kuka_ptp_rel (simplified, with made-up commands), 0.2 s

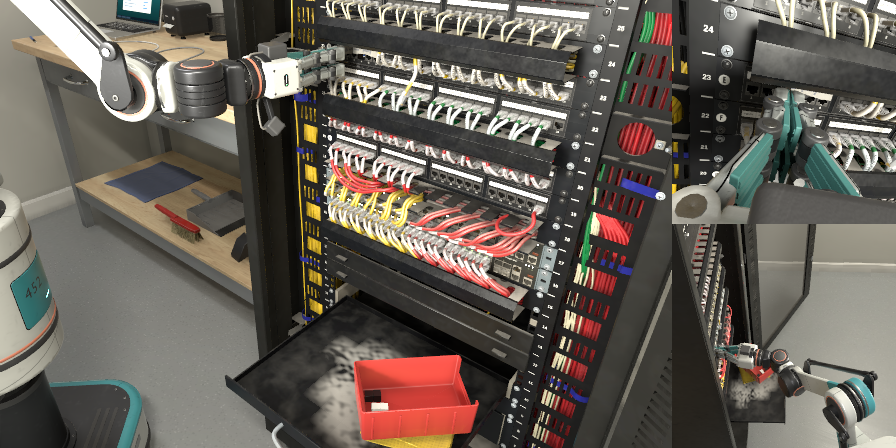R joints 14 24 137 90 49 -90, 755 17 585, 82 58 0, 58 -82 0, 0. Torso joints 28. Camera 690 -920 810, 6 86 -51, 100 -7 0

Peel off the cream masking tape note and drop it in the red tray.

PTP_REL {A1 2.63, A2 0.31, A3 -0.29, A4 0.03, A5 2.66, A6 -0.03}
